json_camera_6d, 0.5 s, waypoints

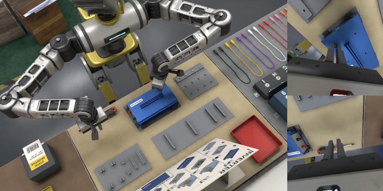R -192 139 1111, 7 46 89, -85 50 -19, 11. L 78 -37 1237, 6 46 89, -30 85 -43, 8. Base. Camera 1155, -7 -46 -89
{"right": {"position": [-0.192, 0.139, 1.111], "rotation": [0.526, 0.737, -0.425, -0.848, 0.495, -0.189], "gripper": 0.011}, "left": {"position": [0.078, -0.037, 1.237], "rotation": [0.952, 0.243, -0.186, -0.301, 0.853, -0.425], "gripper": 0.008}, "base": [0.000, 0.000, 0.000]}

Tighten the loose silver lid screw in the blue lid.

{"right": {"position": [-0.192, 0.139, 1.112], "rotation": [0.526, 0.737, -0.424, -0.848, 0.495, -0.190], "gripper": 0.011}, "left": {"position": [0.081, -0.037, 1.237], "rotation": [0.163, 0.871, -0.464, -0.985, 0.173, -0.021], "gripper": 0.000}, "base": [0.000, 0.000, 0.000]}
